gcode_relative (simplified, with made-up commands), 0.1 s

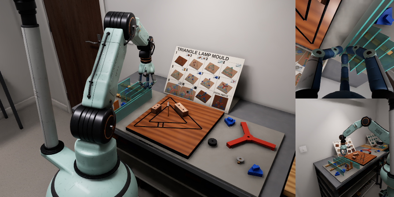R 523 201 116, -1 -1 -100, -6 100 -1, 11, tips 0 -14 145, 11 6 144, -12 7 144. Base. Camera -403 -551 756, 66 54 -52, 61 -79 -5

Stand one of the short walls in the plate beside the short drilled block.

G91 G1 X0.6 Y21.4 Z0.0 A-0.2 B-0.4 C9.1 S19.3
